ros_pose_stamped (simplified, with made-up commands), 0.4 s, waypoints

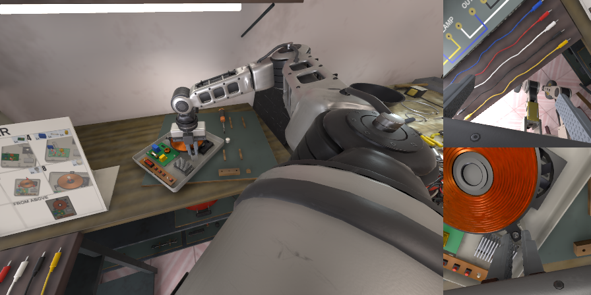R 418 -306 874, 0 0 -100, -73 -69 0, 13. L 403 295 1081, 0 0 -100, 0 -100 0, 110. Base. Head -52 45. Camera 90 -64 1286, 44 -56 -71, -79 -62 0
right_pose: {position: {x: 0.4178, y: -0.3056, z: 0.8742}, orientation: {x: -0.918, y: 0.396, z: 0.000, w: 0.001}}
right_gripper: {position: 0.0133}
left_pose: {position: {x: 0.4031, y: 0.2952, z: 1.0808}, orientation: {x: 1.000, y: 0.000, z: 0.000, w: 0.001}}
left_gripper: {position: 0.1100}
base: {forward: 0.0000, left: 0.0000, turn_left: 0.000}
head: {pan: -0.908, tilt: 0.785}

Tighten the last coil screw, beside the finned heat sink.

right_pose: {position: {x: 0.4162, y: -0.3093, z: 0.8744}, orientation: {x: -1.000, y: 0.031, z: 0.001, w: 0.001}}
left_pose: {position: {x: 0.4030, y: 0.2951, z: 1.0809}, orientation: {x: 1.000, y: 0.000, z: 0.000, w: 0.001}}
base: {forward: 0.0002, left: 0.0000, turn_left: 0.000}
